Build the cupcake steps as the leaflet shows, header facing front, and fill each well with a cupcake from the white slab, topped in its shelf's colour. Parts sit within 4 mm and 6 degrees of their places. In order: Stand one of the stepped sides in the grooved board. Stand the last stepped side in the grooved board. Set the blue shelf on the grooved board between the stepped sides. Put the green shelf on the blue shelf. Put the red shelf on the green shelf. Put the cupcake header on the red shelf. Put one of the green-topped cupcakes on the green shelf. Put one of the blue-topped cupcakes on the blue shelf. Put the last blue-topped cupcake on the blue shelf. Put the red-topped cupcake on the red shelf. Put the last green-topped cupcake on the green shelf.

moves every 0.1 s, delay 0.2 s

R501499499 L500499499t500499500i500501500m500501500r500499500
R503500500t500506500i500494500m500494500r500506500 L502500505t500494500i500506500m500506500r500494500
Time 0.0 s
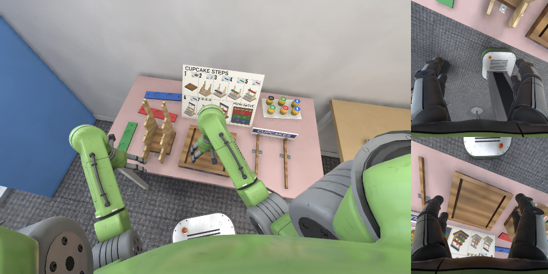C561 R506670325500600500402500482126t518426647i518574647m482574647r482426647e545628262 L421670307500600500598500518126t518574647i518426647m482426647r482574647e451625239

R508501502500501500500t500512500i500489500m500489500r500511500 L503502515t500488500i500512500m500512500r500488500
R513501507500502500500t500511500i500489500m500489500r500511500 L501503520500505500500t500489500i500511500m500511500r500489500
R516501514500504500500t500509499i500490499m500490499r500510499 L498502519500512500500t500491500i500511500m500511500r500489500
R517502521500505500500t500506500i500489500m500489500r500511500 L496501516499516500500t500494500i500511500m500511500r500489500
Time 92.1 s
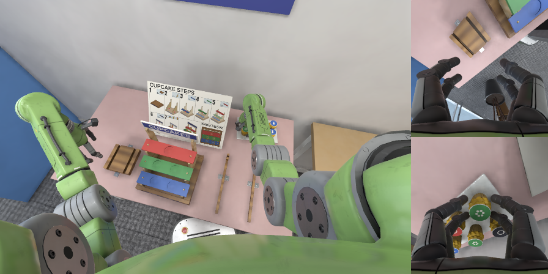C561 R556713378506600506430500571039t518472647i518527647m482527647r482473647e550626301 L391657323500600500554500416071t518544646i518457647m482456647r482544646e435609261

R500499499t500502500i500499500m500499500r500501500
Ri500498500m500498500r500502500
Rt500502500i500498500m500498500r500502500
Rt500505500i500495500m500495500r500505500
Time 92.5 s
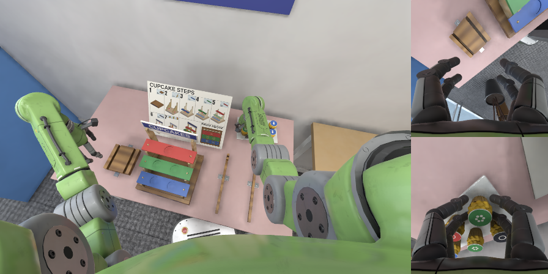C561 R556714378506600506430500571034t518475647i518525647m482525647r482475646e550626301 L391656323500600500554500416071t518544646i518457646m482456647r482544646e435609261

Rt500505500i500495500m500495500r500505500
Rt500505500i500495500m500495500r500505500
Rt500501500i500498500m500498500r500502500
Rt500501500i500498500m500498500r500502500
Rt500501500
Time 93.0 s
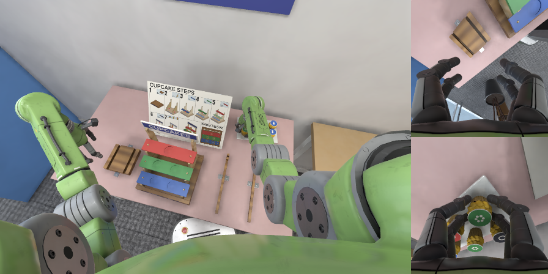C561 R556714378506600506430500571023t518480647i518520647m482520647r482479647e550626301 L391657323500600500554500416071t518544646i518457646m482456647r482544646e435609261

Rm500498500
R501497499i500498499m500498499r500502499
R501493499m500498499
R500488499t500501500
R500485499i500499500
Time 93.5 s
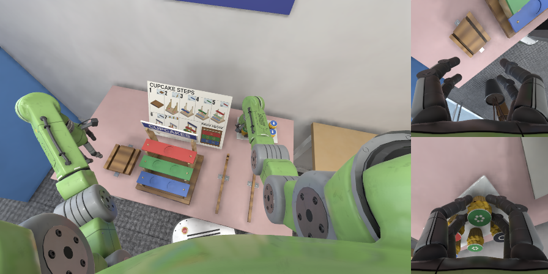C561 R556714378506600506430500571021t518481647i518518646m482519647r482480646e550627300 L391657323500600500554500416071t518544646i518457646m482456647r482544646e435609261

R500482500
R500483499
R500489499
Rm500498500
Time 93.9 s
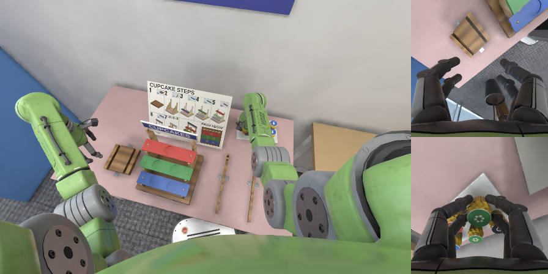C561 R556707378506600507430499571020t518481647i518518646m482519646r482481646e550626299 L391656323500600500554500416071t518544646i518457646m482456647r482544646e435609261

hold
hold
R499489498t500501500r500502500
R497478496500499500500
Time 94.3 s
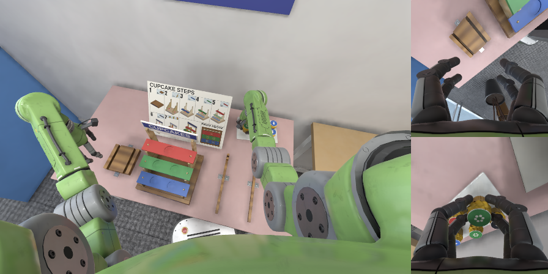C561 R556705378506600506430500571020t518481647i518518646m482518646r482481646e550626299 L391657323500600500554500416071t518544646i518457646m482456647r482544646e435609261

R491466493500497500500
R486458488500496500500i500499500
R482456483500496500500
R479457479499496500500
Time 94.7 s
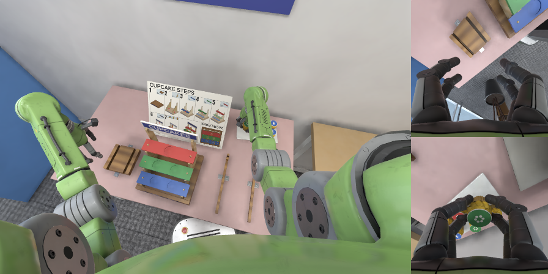C561 R553694376506600507428499569019t518482647i518518646m482518646r482482646e549625293 L391656323500600500554500416071t518544646i518457646m482456647r482544646e435609261

R477458476499496500500
R475460475499496500500e493495482
R473464472499495500500e494496484
R472467470499495500500
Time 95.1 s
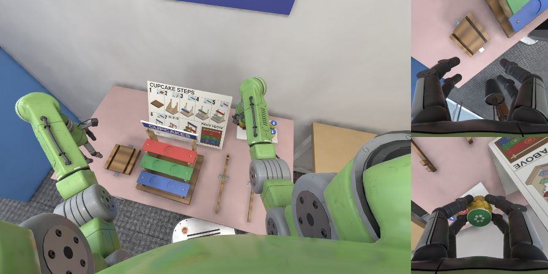C561 R544676367506599508424499564019t518482647i518517646m482518646r482482646e546624284 L391657323500600500554500416071t518544646i518457646m482456647r482544646e435609261

R471469468498495500500
R470472466498495501500
R469475464499495501500
R469479462499495500500
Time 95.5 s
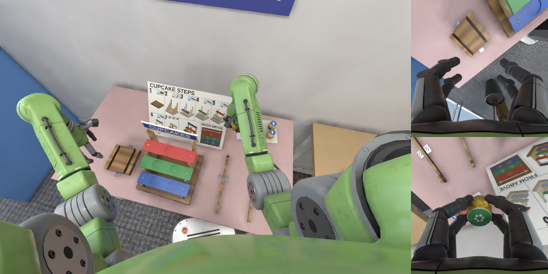C561 R530660352505599509418499558019t518482647i518517646m482518646r482482646e544621275 L391657323500600500554500416071t518544646i518457646m482456647r482544646e435610261

R468483461498495500500
R467487460498495501500
R466492460499495501500
R465496460499495500500
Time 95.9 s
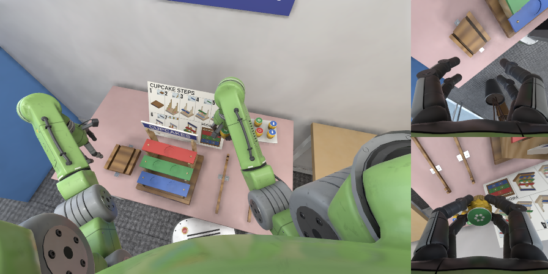C561 R518653338505599509415500552019t518482647i518517646m482518646r482482646e545616264 L391657323500600500554500416071t518544646i518457646m482456647r482544646e435610262

R464501461499495500500
R463507462499495501500
R462514465498495501500e499505497
R462519469498495501500
